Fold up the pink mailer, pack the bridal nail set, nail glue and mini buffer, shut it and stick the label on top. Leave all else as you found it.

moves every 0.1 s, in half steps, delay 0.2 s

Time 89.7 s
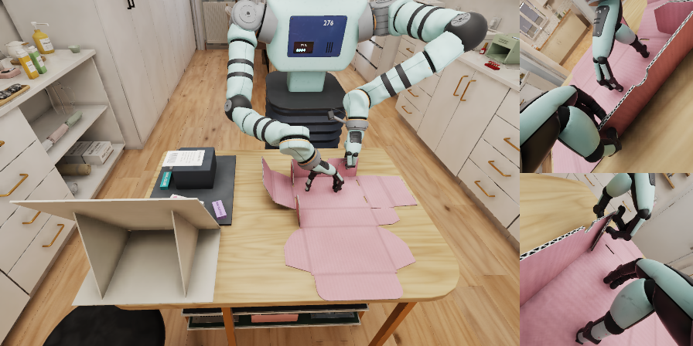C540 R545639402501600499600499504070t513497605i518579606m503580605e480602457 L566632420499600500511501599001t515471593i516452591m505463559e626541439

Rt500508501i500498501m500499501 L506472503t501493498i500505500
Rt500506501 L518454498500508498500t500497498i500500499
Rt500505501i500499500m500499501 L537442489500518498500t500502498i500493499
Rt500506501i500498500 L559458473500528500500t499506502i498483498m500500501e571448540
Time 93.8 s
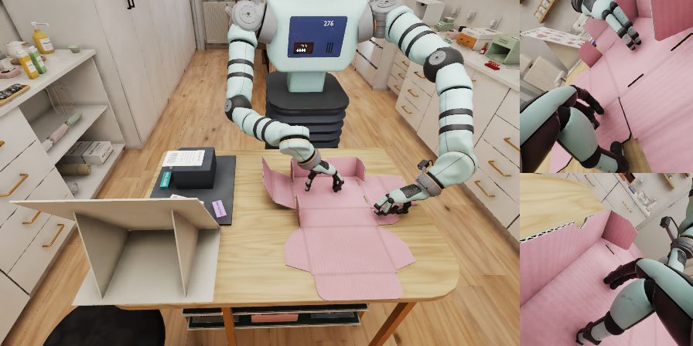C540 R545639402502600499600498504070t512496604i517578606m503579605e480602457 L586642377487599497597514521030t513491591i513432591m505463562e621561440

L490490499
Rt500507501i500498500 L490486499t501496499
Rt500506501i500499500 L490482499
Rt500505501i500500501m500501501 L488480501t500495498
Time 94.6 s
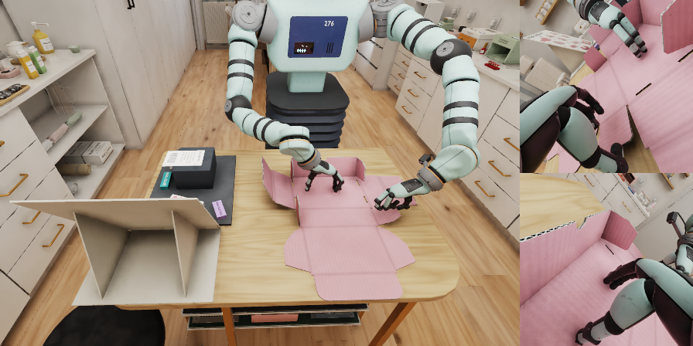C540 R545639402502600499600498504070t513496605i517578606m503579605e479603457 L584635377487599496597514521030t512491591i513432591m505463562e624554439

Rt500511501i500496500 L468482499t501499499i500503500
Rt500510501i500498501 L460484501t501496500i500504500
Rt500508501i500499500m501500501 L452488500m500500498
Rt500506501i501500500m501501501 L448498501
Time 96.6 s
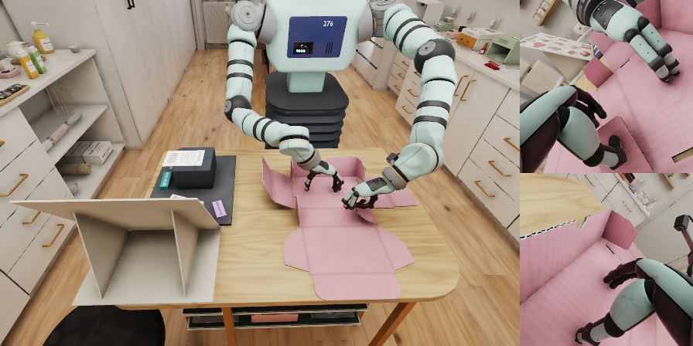C540 R545639402501600499600499504070t514496604i518579605m504580604e479603457 L565631377486599497597514521022t513486592i514439592m505463562e614552437

L571450512500508500500t499503499
L584472525502514500500
L589494538502518500500t501500500
L585510543502518500500t501500500
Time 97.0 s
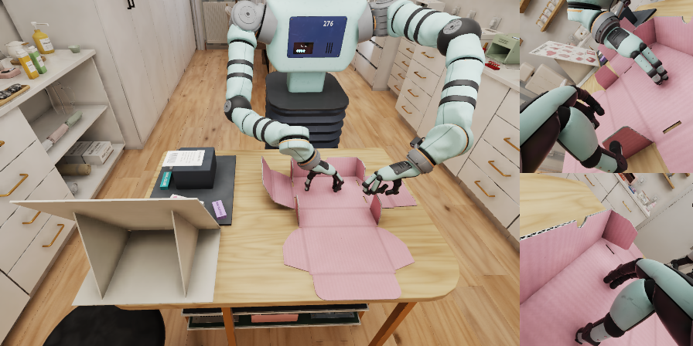C540 R545639402501600499600499504070t514496604i518579605m504580604e479603457 L579623380486599497598514515028t512489591i513433592m505463562e626543439

L578524547502516500500e543504518
L570538550502510500500
L564550554502506500500
L559560555
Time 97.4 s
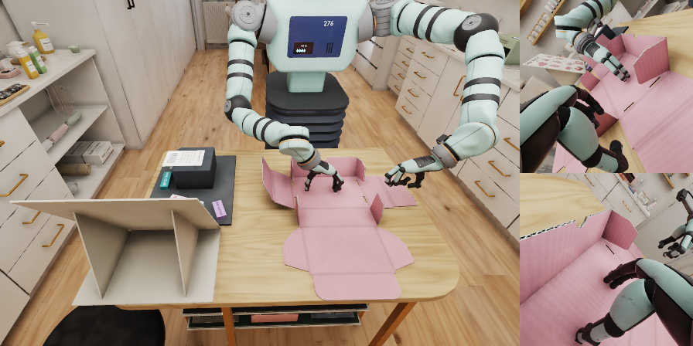C540 R545639402501600499600499504070t514496604i518579605m504580604e479602457 L596628391485599498599515505028t513489591i513433592m505463562e638543444

L548554546
L526530526
hold
hold
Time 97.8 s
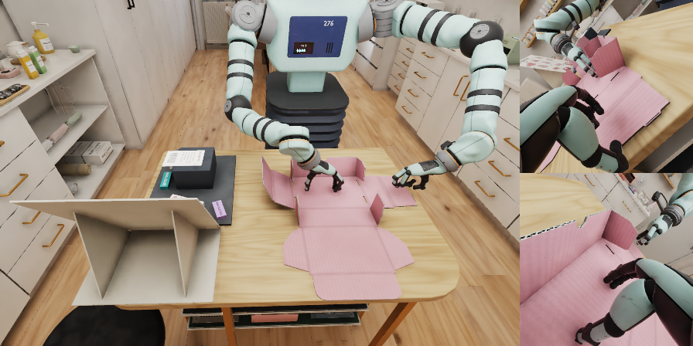C540 R545639402502600499600499504070t514496604i518579605m504579604e479602457 L607638400485599499599515503028t513489591i513433592m505463562e645548449

L494514497
L492528497500502500500
L494522497
hold
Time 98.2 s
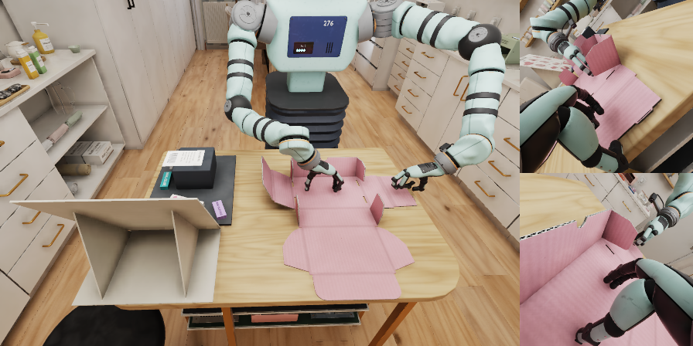C540 R545639402502600499600499504070t514496604i518579605m504579604e480602457 L606642400485599499599515503028t513489591i513433592m505463562e644551448

L492504499
L488504499
L484504501
L484504501t499500500
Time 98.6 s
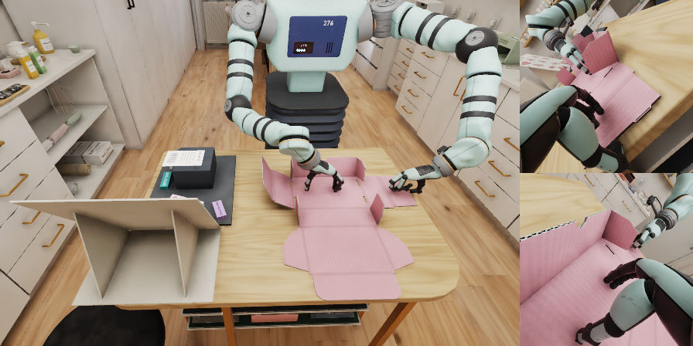C540 R545639402501600499600499504070t513496604i518579605m503579604e480602457 L604642400486599499599514503028t513489591i513433592m505463562e643551447

L490502499
L492502499
L492500499
L492498499
L492496499t500498499
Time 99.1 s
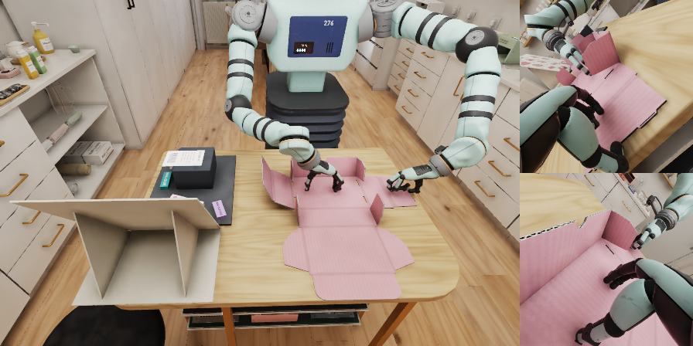C540 R545639402502600499600498504070t514496604i518579605m504579604e480602457 L603642400486599499599514503030t513491591i513433592m505463562e643550447

L492492499t499497499
L492488499
L492486501t499496498
L490482501
L488480499t499495498
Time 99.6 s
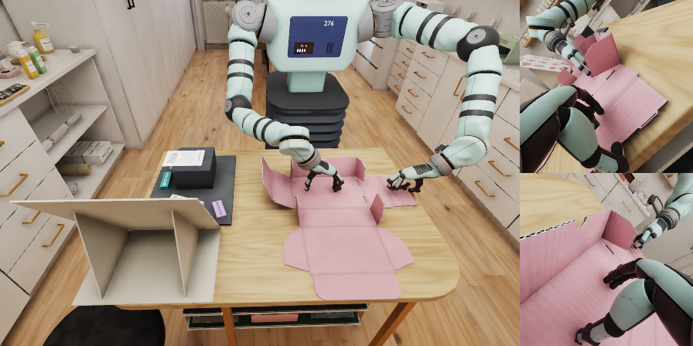C540 R545639402502600499600498504070t514496604i518579605m504579605e479602457 L603640400486599499599514503031t513491591i513433592m505463562e644549447

L484476499
L480474498
L476476500t500496498
L472476500
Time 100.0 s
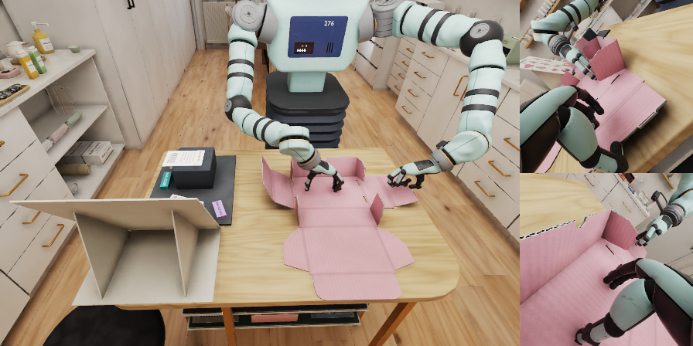C540 R545639402502600499600498504070t514496604i518579605m504579605e479602457 L602636400486599499599514503029t513490591i513433592m505463562e644545448

L468478499t500496498
L466484499
L466488499
L470494499
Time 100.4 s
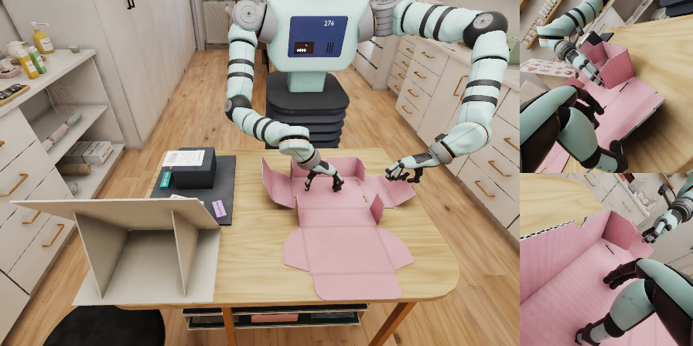C540 R545639402502600499600498504070t513496604i518579605m503579605e479602457 L597630400486599499599514503027t513488590i513433592m505463562e643540447

L498498500t500499499
L530498501t500501500
L548510500500500504500t500502500
L550530500501500506500t500503500
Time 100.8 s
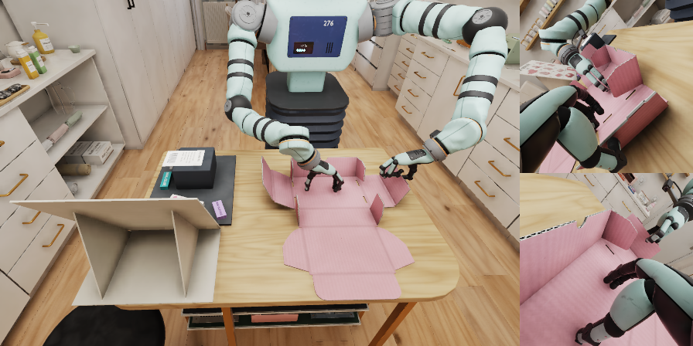C540 R545639402501600499600499504070t514496604i518579605m504580604e480602457 L596629400486599499599514502025t513485589i513433592m505463562e644539448

L536550499501500508500
L522560500499500508500t500502501
L510540501499500506500
hold
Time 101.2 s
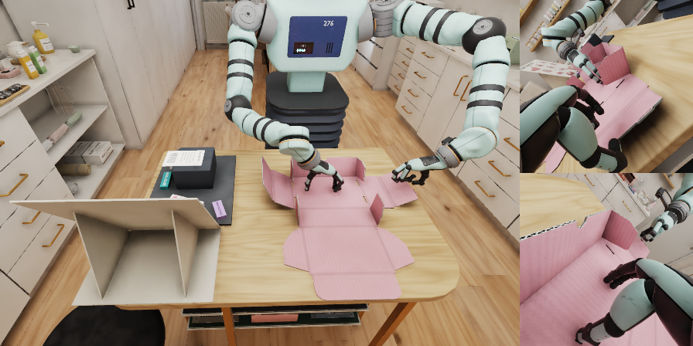C540 R545639402501600499600499504070t514496604i518579605m504580604e479602457 L606639400480598500598520502027t513487590i513433592m505463562e646551449

L498500500t500501500
hold
L496500500
L484502499500500498500
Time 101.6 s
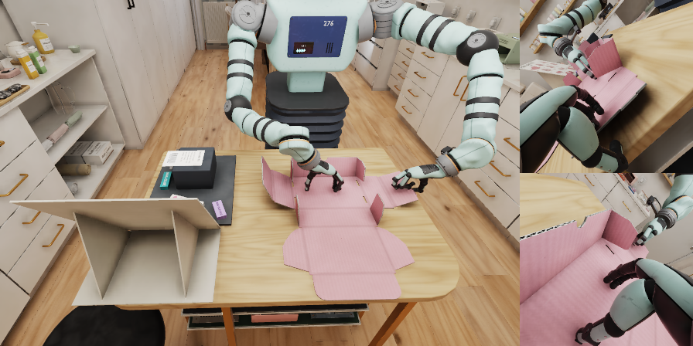C540 R545639402501600499600499504070t514496604i518579605m504580604e479602457 L606640400479598500598521502028t513489591i513433592m505463562e646553449

L474504498501500494500e481492486
L478504498500500482500
L486502499501500468500
L492496501502500454500e462444477
